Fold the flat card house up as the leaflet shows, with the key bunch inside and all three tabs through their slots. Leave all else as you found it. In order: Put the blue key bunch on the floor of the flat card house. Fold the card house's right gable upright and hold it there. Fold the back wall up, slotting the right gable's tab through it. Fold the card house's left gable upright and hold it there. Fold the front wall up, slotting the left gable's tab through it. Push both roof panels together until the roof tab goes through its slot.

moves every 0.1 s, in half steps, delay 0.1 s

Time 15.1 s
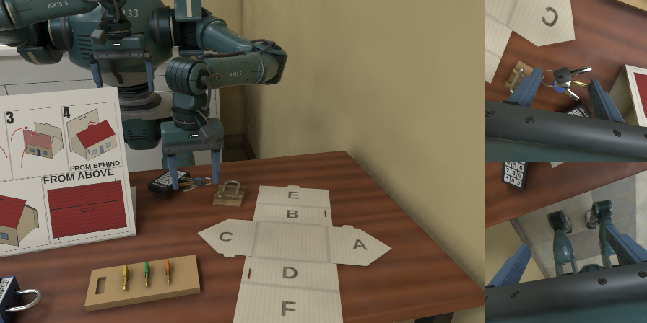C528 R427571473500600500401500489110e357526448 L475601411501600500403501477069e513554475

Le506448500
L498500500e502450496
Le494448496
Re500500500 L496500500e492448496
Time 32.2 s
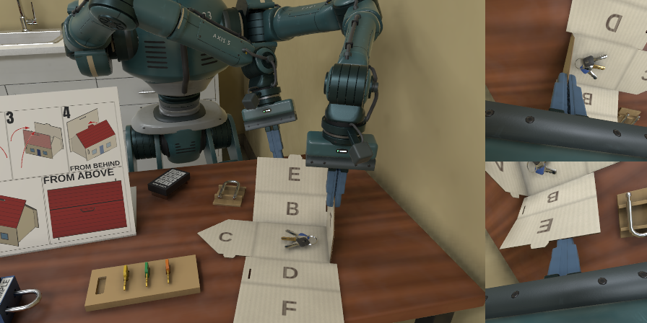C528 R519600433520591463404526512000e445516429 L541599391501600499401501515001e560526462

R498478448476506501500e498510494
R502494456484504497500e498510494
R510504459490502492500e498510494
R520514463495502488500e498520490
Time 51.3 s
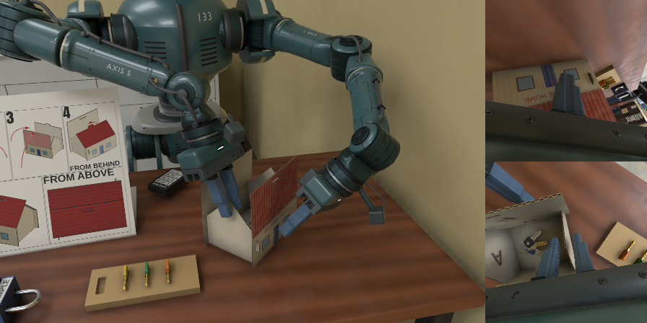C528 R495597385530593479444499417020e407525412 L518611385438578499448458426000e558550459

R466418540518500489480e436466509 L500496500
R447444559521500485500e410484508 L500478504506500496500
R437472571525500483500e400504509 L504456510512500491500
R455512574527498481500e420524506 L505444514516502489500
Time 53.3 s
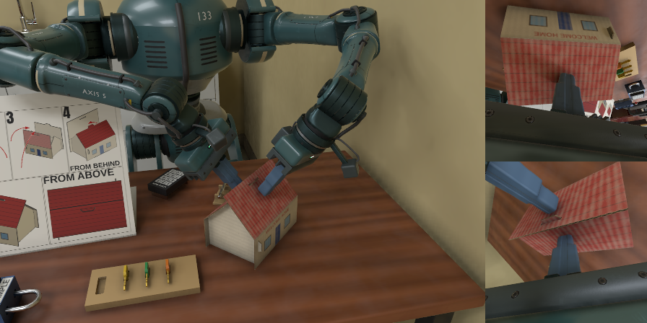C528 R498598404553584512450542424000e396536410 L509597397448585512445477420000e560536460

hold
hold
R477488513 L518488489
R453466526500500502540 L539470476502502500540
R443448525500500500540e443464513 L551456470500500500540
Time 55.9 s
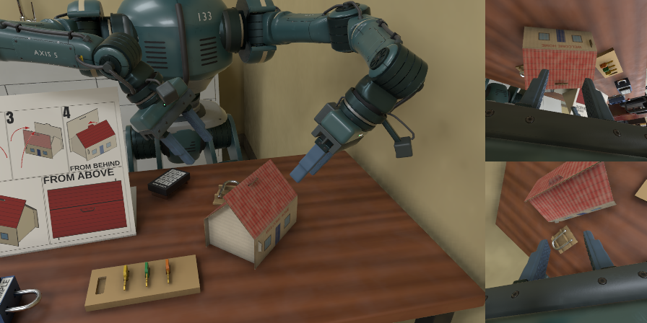C528 R479581410553584511450542424050e376527416 L525583389448584512445478420050e556533457

done
